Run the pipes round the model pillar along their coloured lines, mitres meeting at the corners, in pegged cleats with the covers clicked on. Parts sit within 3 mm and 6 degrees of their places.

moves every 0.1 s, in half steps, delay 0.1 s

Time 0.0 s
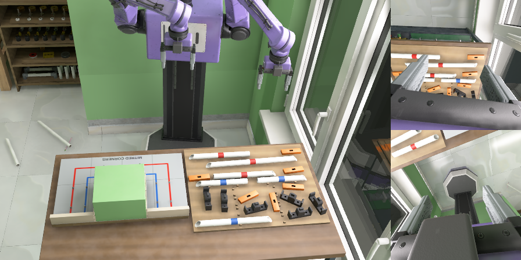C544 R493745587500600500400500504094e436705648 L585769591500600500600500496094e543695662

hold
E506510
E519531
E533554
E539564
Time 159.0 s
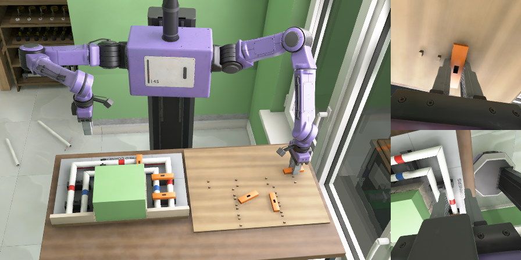C544 R412792548499600500490500599031e354752606 L611837544500600500479500598021e601720601

hold
L500474500
L500446500
L500406500e465444528
L500382500e446428526
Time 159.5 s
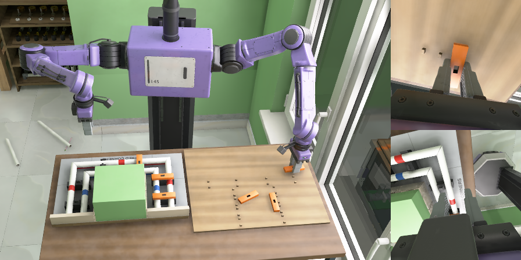C544 R412792548499600500490499599031e354752606 L612830544500600500479500598021e599716604

L500386500e438428520
L500408500e444442512
L500444500e463466505
L500472500
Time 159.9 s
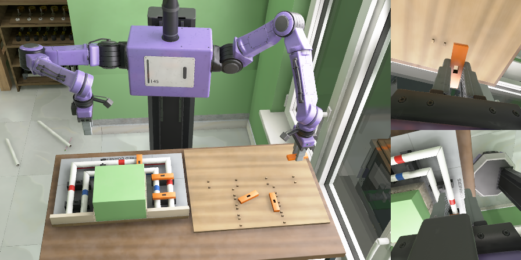C544 R412792548499600500490500599031e354752606 L611815544501600500479500598021e592708606

hold
hold
hold
hold
B500500494
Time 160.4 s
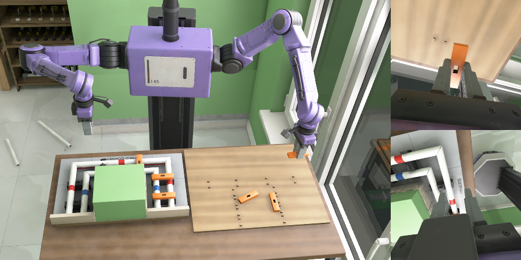C544 R412792548499600500490500599031e354752606 L611813544500600500478500598021e590706606

B500500483
B500500470
R497500501 L498498499 B500500458
L496498498 B500500447
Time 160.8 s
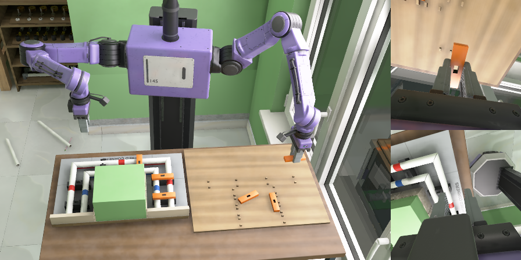C544 R405791554499600501497499600031e351752616 L604813535500600500486500599021e587706599

R497500503 B500500438
B500500431
L498500499 B500500425
B500500421
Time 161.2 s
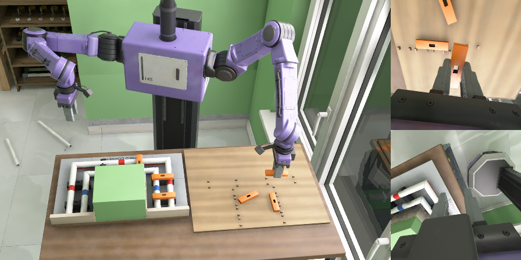C544 R389791571499600501517499599031e348752643 L580813514500600500506500600021e576706579

B500500419
B500500420
L500500500 B500500422
B500500426
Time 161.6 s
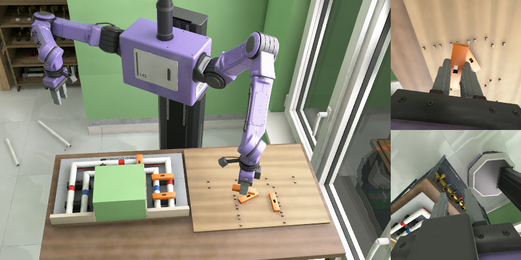C544 R376792592500600501536499593031e350752667 L551813497501600500526500597021e563706564

R500500500 B500500432
B500500440
B500500450
L502500500 B500500461
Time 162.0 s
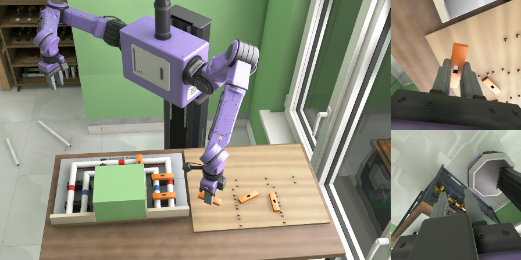C544 R368792614500600501553500584031e357752693 L522813487501600500544500590021e545706550

B500500473
R501500498 L504500501 B500500486
L506500500
L504500501
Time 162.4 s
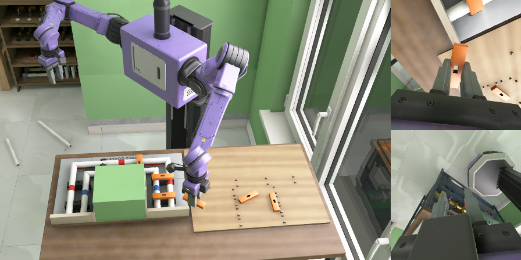C544 R366792622500600501559500581031e362752704 L511813485501600500550500587021e537706545

R501498497
hold
hold
R500500500
